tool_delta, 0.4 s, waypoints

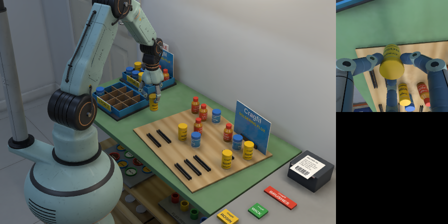R -66 937 1529, 1 100 1, 100 -1 -5, 33, tips 0 -25 146, 21 12 146, -21 12 146. Base. Camera 1064, 0 55 83, 100 0 0

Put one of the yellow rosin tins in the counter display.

R600384493501500500485t500508497i489494496m511493495 B500500500
